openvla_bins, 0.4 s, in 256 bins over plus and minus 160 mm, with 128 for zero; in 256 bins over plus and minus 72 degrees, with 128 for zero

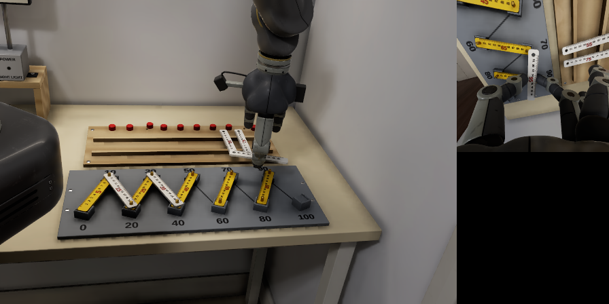R 62 -1 908, -10 85 52, 11 -51 85, 14, tips 0 -21 176, 30 111 168, 0 16 178, -30 111 168. Camera 520, 10 -86 -50

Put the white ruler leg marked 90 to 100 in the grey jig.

158 145 115 123 178 157 0 128 128 128 128 128 128 128 128 128 128 128 128
